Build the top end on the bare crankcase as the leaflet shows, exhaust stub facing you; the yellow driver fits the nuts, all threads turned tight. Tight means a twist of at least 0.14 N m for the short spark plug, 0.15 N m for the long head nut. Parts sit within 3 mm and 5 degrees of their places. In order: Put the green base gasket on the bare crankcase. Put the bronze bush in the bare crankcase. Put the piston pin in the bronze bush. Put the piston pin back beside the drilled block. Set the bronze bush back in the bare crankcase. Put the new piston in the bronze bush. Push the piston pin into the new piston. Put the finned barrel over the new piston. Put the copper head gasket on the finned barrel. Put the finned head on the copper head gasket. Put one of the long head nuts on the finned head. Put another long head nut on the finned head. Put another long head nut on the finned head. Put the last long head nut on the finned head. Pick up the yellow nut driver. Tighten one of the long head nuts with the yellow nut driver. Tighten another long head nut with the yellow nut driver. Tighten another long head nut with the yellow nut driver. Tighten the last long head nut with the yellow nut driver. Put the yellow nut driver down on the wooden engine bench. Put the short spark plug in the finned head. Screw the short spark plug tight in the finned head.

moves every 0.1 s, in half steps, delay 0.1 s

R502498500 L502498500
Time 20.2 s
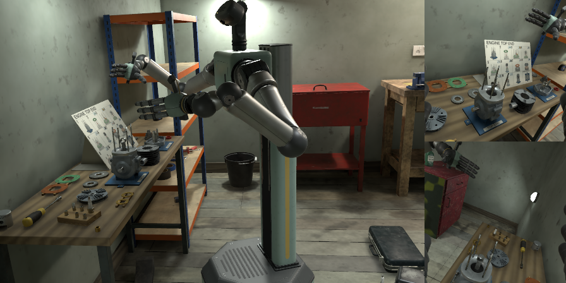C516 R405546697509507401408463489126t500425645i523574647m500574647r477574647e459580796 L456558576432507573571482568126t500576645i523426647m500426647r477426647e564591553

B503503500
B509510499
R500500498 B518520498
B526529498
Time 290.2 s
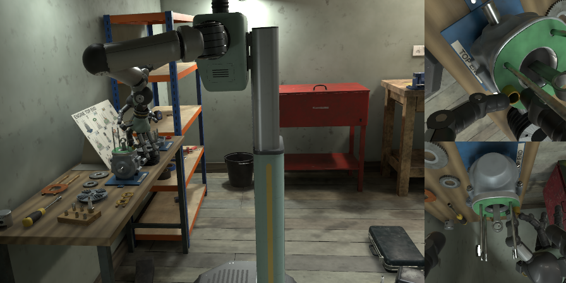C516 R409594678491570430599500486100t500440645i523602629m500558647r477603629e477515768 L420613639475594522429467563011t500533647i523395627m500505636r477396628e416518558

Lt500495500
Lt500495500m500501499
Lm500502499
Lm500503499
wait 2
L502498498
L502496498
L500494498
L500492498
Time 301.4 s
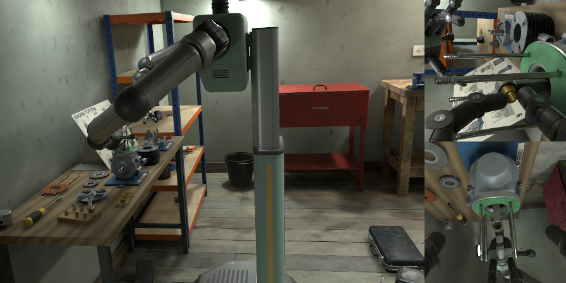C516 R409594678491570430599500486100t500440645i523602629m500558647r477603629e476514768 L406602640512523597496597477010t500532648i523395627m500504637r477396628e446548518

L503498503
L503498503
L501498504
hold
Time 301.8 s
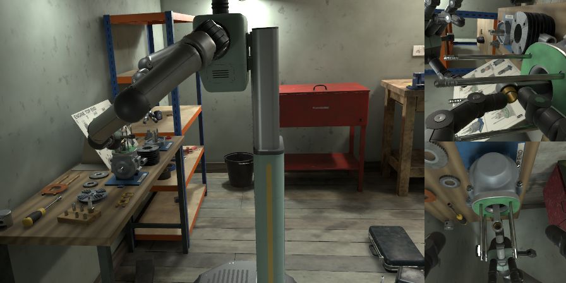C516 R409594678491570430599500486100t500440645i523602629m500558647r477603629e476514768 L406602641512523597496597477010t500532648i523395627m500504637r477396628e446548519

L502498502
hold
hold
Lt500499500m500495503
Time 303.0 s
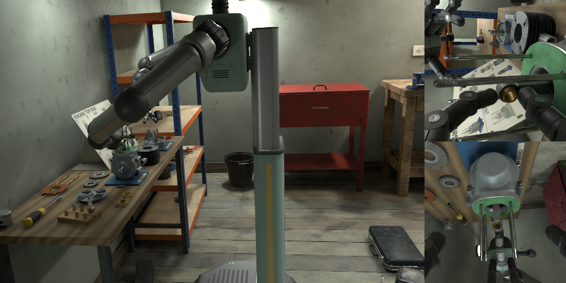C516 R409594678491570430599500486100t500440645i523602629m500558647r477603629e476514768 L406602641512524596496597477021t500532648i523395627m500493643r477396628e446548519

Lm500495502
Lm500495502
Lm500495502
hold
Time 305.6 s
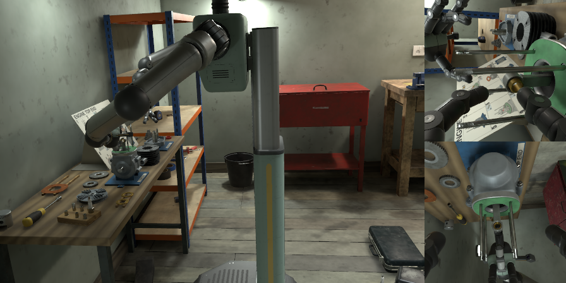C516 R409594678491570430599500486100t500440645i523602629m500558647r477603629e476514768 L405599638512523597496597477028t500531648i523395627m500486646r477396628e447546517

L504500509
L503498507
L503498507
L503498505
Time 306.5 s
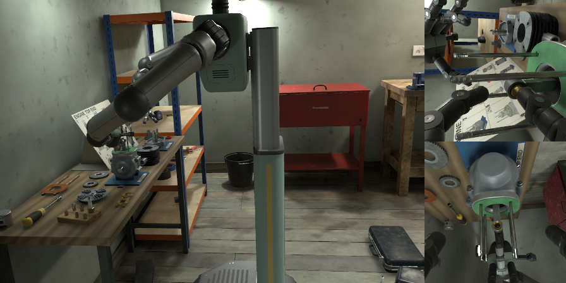C516 R409594678491570430599500486100t500440645i523602629m500558647r477603629e476514768 L405600640512523597496597477028t500531648i523395627m500486646r477396628e446547518

L500498492
L499498485
L500496480
L497492467e503482486
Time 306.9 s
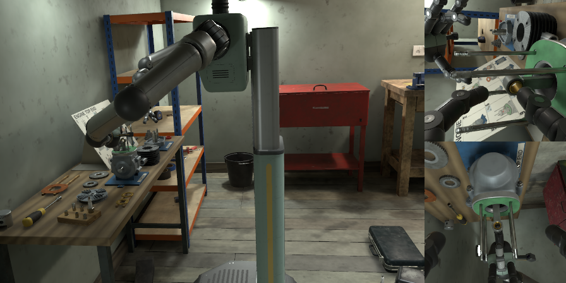C516 R409594678491570430599500486100t500440645i523602629m500558647r477603629e476514768 L405600637511523597496597477028t500531648i523395627m500486646r477396628e447546516

L496488454
L496484446
L497486448
L497486458
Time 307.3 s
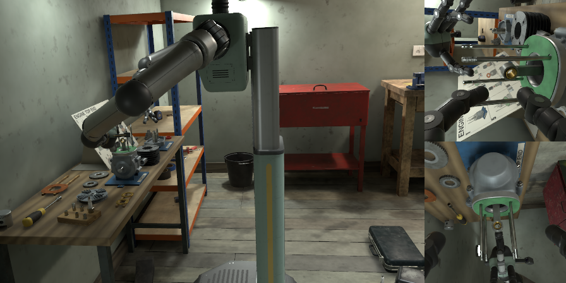C516 R409594678491570430599500486100t500440645i523602629m500558647r477603629e476514768 L404597626511524597496597477028t500531648i523395627m500486646r477396628e450541511

L498490471
L499494485
hold
hold
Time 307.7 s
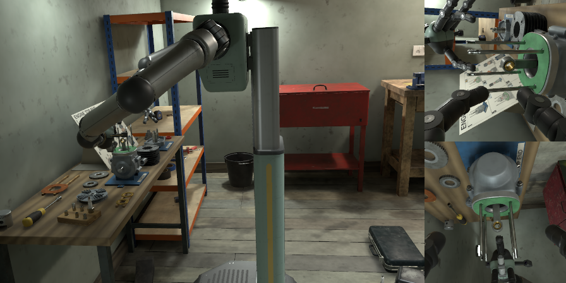C516 R409594678491570430599500486100t500440645i523602629m500558647r477603629e476514768 L403596622511523597496597477028t500531648i523395627m500486646r477396628e451540509

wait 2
Lt500498499m500498500
Lt500495498i500501501m500496500r500501501
Li500502502m500495500
Lt500499498m500492500
Lt500504499m500491500
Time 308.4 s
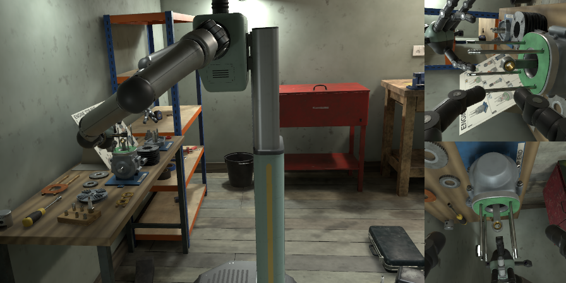C516 R409594678491570430599500486100t500440645i523602629m500558647r477603629e476514768 L403596623512523597496597477029t500527646i523396628m500481646r477397629e451540509

Lt500508499i500501501m500489500
Lt500510499m500488500
Lt500512499m500488500
Lt500512500m500488500
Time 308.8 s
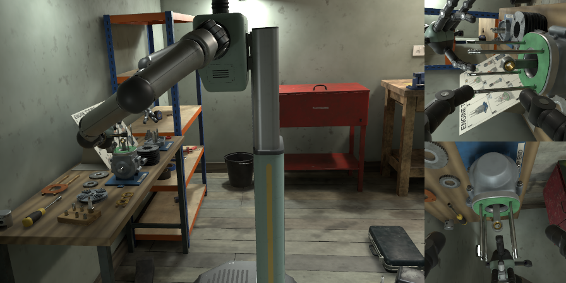C516 R409594678491570430599500486100t500440645i523602629m500558647r477603629e476514768 L403596623512523597496597477052t500537645i523397629m500468646r477397629e451540509

Lt500512500m500488500
Lt500512500m500488500
Lt500513500m500488500
Lt500513500m500488500
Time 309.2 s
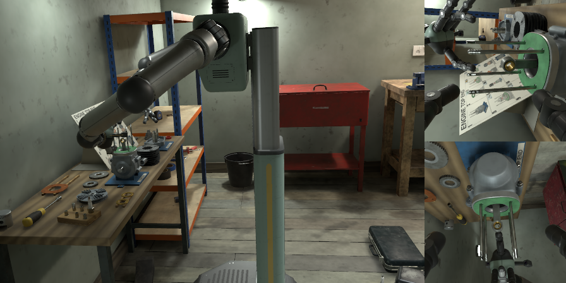C516 R409594678491570430599500486100t500440645i523602629m500558647r477603629e476514768 L403596623512523597496597477079t500550645i523397629m500453647r477397629e451540509

Lt500512500m500488500
Lt500513500m500489500
Lt500511500m500489500
Lt500513500m500489500
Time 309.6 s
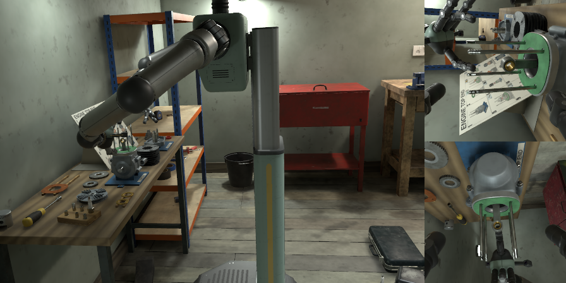C516 R409594678491570430599500486100t500440645i523602629m500558647r477603629e476514768 L403596623512523597496597477108t500565645i523397629m500439647r477397629e451540509

Lt500510500m500489500
Lm500491500
hold
Lt500502500
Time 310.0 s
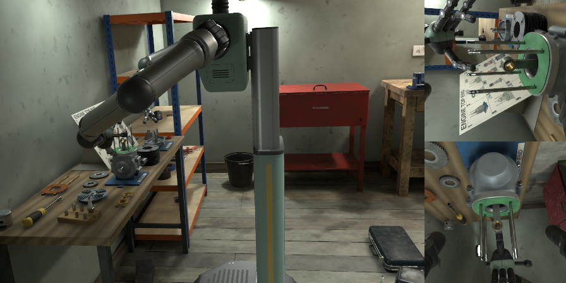C516 R409594678491570430599500486100t500440645i523602629m500558647r477603629e476514768 L403596623512523597496597477126t500574645i523397629m500427647r477397629e451540509

L499500496499502504500t500498500m500504500
L489502487495502515500t500494500m500507500
L477504476489504530500t500490500m500510500
L465508464483508547500t500489499m500510499
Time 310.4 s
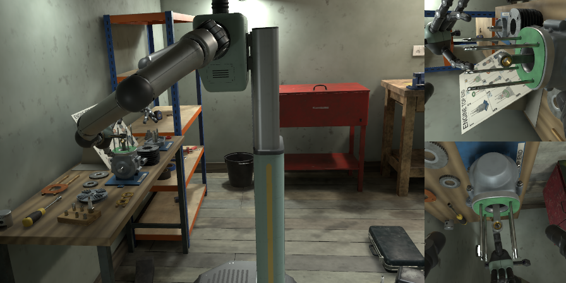C516 R409594678491570430599500486100t500440645i523602629m500558647r477603629e476514768 L400597620510529595484595473117t500569646i523397629m500434647r477397629e450537509

L456510457481510557500t500491499m500510499
L455510455480510561500t500493499m500510499
L455510455478510561500t500494500m500510500
L455510455478512561500t500494500m500511500
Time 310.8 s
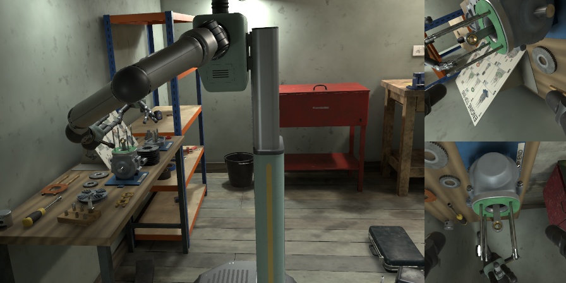C516 R409594678491571430599500486100t500440645i523602629m500558647r477603629e476514768 L390600610501545589443574463095t500559645i523397629m500447646r477397629e449531507

L455512455477514558500t500493500m500512501
L453512455475516556500t500492500m500506501e489472502
L453510455471518555500t500491500m500505500
L454510457470520553500t500491500m500504500
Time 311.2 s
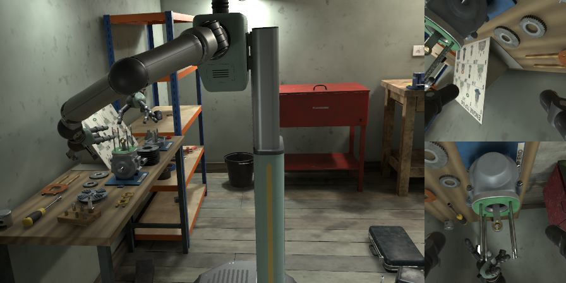C516 R409594678491570430599500486100t500440645i523602629m500558647r477603629e476514768 L379603600489558580414535462078t500552645i523397629m500456647r477397629e448525507

L454510457468522552500t500491500
L454510457468524550500t500501500m500503500
L456510457467524548500t500498500i500502502m500509499r500504503
L454512457465526547500t500501500i500501500m500501500r500500501
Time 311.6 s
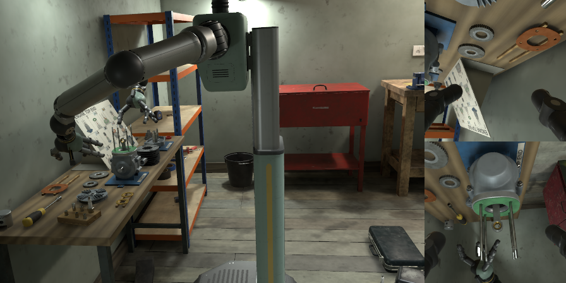C516 R409594678491571430599500486100t500440645i523602629m500558647r477603629e476514768 L368606590477570568403492476068t500547645i523397629m500461647r477398629e446522507

L454512457461528545500t500497500m500498500
L454512457460530540500t500496499i500499499
L454510457459530538500t500496500
L454510457457532537500t500499500m500503500
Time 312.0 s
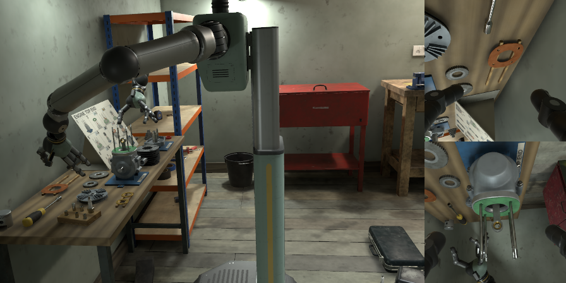C516 R409594678491571430599500486100t500440645i523602629m500558647r477603629e476514768 L357609580467579552409459505066t500544645i523400632m500460647r477398629e442519510

L454512459457534536500t500498500i500496496m500499500
L454512457456534533500i500497497m500499500
L454512457455532529500e468480532
L454512457453534526500i500498498e467480536
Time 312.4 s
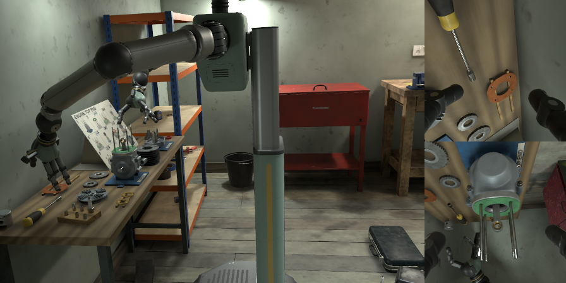C516 R409594677491571430599500486100t500440645i523602629m500558647r477603629e476514768 L347613570459584535427446543065t500543645i523400631m500460647r477398629e437515515

L454510459452536524500e467492538
L454512459450536522500e466496542
L454512459451534518500e465494547
L454510459449534515500e466498550
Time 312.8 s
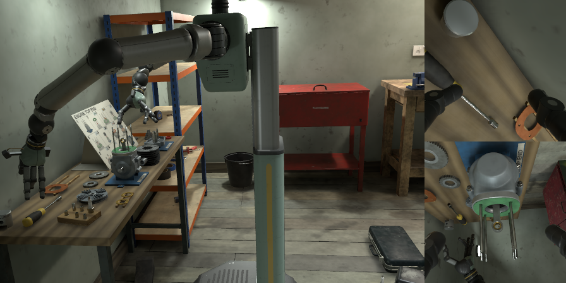C516 R409594678491571430599500486100t500440645i523602629m500558647r477603629e476514768 L336616560452586516452459578065t500542645i523400632m500460647r477398629e430513523

L454512457447536515500e471512547
L456514457448536513500e476526544
L462512461453532510500e476526544
L470510469461524508500e481520539
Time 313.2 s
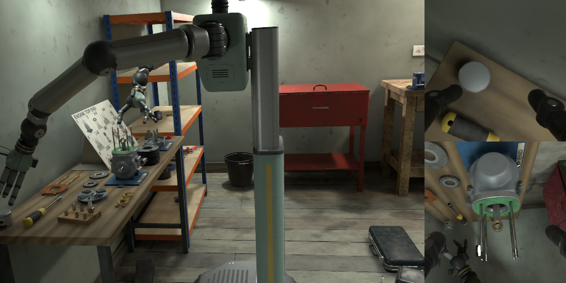C516 R409594678491571430599500486100t500440645i523602629m500558647r477603629e476514768 L325619551446584497479490597065t500542645i523401632m500460647r477398629e425516532

L480506481474516506500e488518528
L492502492487508505500e495512515
Le501508504
hold
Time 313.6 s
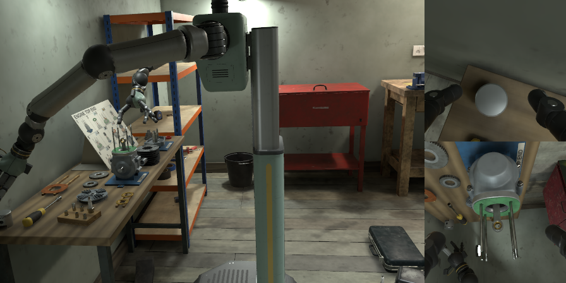C516 R409594678491570430599500486100t500440645i523602629m500558647r477603629e476514768 L322620548442581491487501599065t500542645i523401632m500460647r477398629e424518534

hold
L505512497
L505530495
L507546495
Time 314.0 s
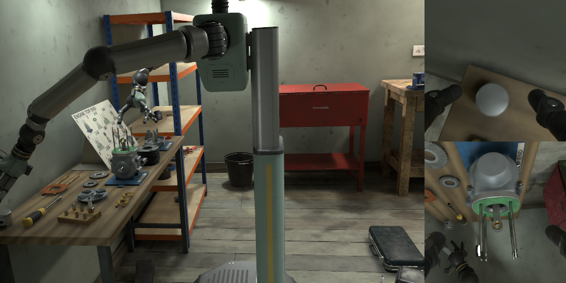C516 R409594678491570430599500486100t500440645i523602629m500558647r477603629e476514768 L322623547443581491487501599065t500542645i523401632m500460647r477398629e424520535

L507554495500498500500
L507554495
L504544499
L504534501
